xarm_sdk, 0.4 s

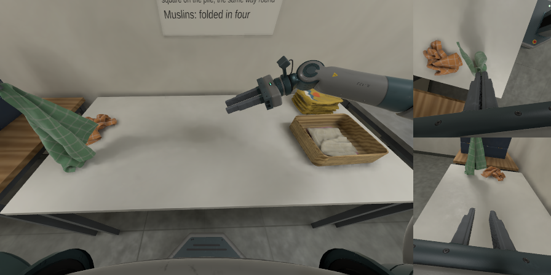R 574 -86 250, 4 88 -47, 100 -4 0, 33. L 484 562 386, 0 -11 -99, -89 -45 5, 2. Base. Head 0 49. Camera 133 1 576, 66 0 -75, 0 -100 0
right.set_servo_cartesian([574.4, -86.0, 249.7, -179.8, -62.0, 87.3])
right.set_gripper_position(216)
left.set_servo_cartesian([483.8, 562.2, 385.8, 177.0, -5.3, -62.8])
left.set_gripper_position(14)
base.move(0.0, 0.0, 0.0)
head.move(0.0, 48.7)

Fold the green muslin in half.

right.set_servo_cartesian([574.4, -86.4, 249.8, -179.9, -62.0, 87.3])
left.set_servo_cartesian([488.3, 483.9, 447.5, 179.1, -3.0, -72.8])
left.set_gripper_position(2)
base.move(0.0, 0.1, 0.0)
head.move(0.0, 48.6)
